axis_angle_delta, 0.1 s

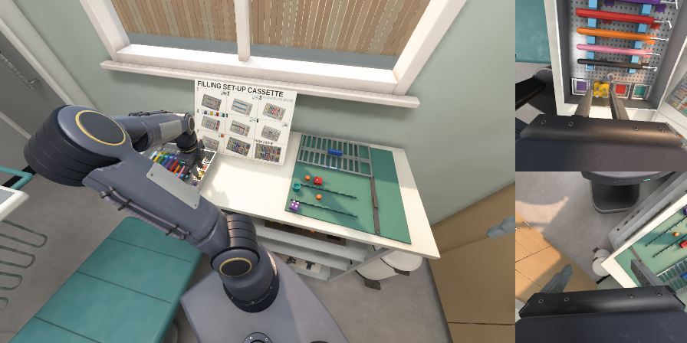R 412 -166 309, 0 0 -100, 0 100 0, 110. L 119 570 49, 0 0 -100, 79 61 0, 32. Base. Head 52 52. Camera 18 60 621, 39 49 -78, 78 -62 0

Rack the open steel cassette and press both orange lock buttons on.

right position: 0.0 0.0 0.0
left position: 1.2 -1.3 3.2; rotation: -0.02 0.01 1.00 3.0
base: 0.0 0.0 0.0
